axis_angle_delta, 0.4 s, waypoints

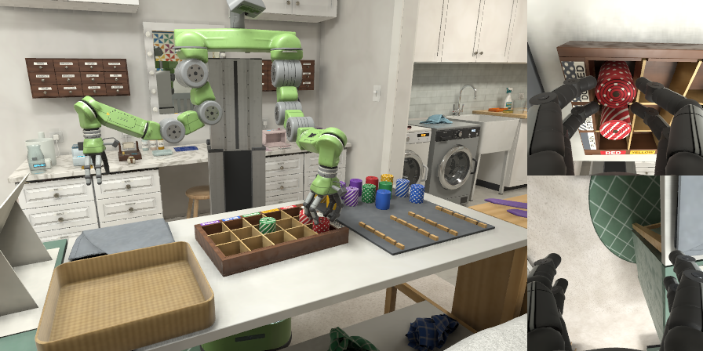R 178 -558 176, 0 0 -100, 100 1 0, 126, tips 18 -74 147, 18 74 147, -18 74 147, -18 -74 147. L 556 200 88, -10 -5 -99, 26 -96 3, 46, tips 18 32 146, 18 -30 146, -18 -29 146, -18 29 146. Base. Camera 1569 -197 535, -94 19 -27, 20 98 -1

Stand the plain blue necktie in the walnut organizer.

right position: 0.0 0.0 0.0; rotation: -0.80 -0.60 -0.05 0.1; thumb: 0.0 0.0 0.0; index: 0.0 0.0 0.0; middle: 0.0 0.0 0.0; ring: 0.0 0.0 0.0
left position: -0.3 0.3 1.0; rotation: 0.13 -0.23 0.96 1.0; gripper: 5.0; thumb: 0.0 0.2 0.1; index: 0.0 -0.3 0.0; middle: 0.0 -0.4 0.0; ring: 0.0 0.4 0.1
base: 0.0 0.0 0.0
